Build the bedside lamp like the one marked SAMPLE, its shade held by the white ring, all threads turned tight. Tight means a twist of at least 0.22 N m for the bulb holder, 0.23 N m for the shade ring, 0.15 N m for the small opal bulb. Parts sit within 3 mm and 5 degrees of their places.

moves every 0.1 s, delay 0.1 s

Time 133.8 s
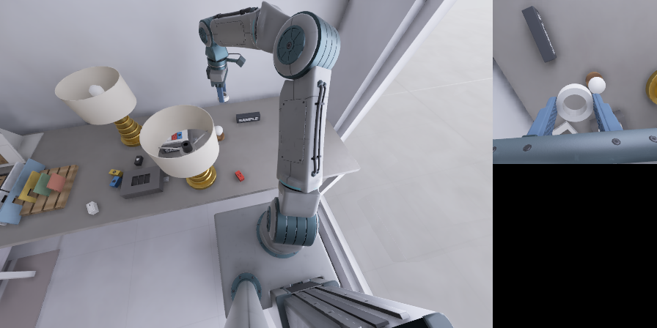C559 R473611399500600500509500400048e530536332 E488559

R487465463499454500497
R486467463499454500500
R486468462499454500500
R486470461500453500500
R486472460500453500497
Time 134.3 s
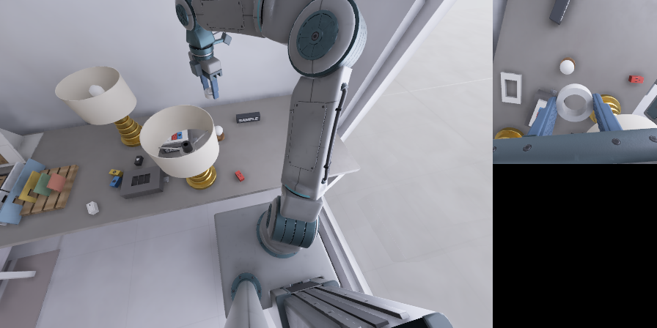C559 R466595382500600500574500432048e533531324 E488559

R485475458499454500497e506493486
R484477457499454500497e506495489
R485481457499454500500e506496491
R484483456499454500497e505497493
R484487454499454500497e505499498
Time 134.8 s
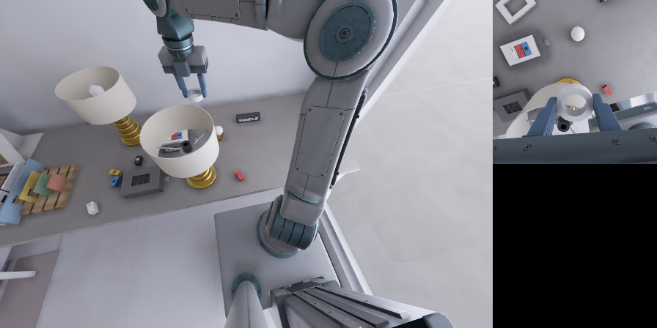C559 R458582358500600500599500517048e536526316 E488559

R484492454500453500497e505502503
R486499457500457500497
R487507462499463500497
R490517472499473500500
R494527483499484500500
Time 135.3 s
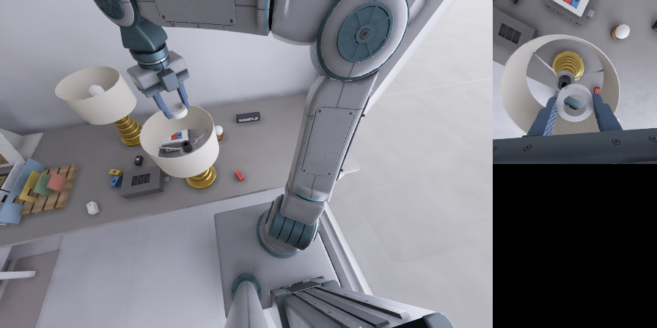C559 R451581336500600500561500579048e537528319 E488559

R497536491499492501500
R499543497500497501500
R500541500
R500533500
R500521500
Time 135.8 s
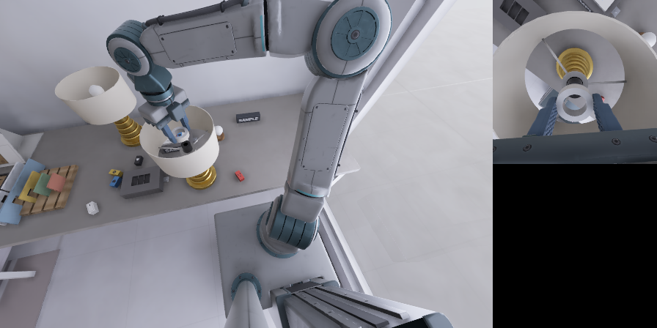C559 R450598333500600500552500585048e537531324 E488559

R500510500
hold
hold
hold
R501502500
R501506499
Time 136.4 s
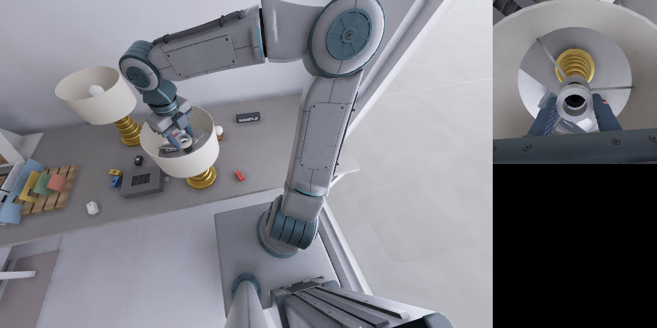C559 R450604333500600500553500585048e537532325 E488559

R501508500
R500508500
R500505500
hold
hold
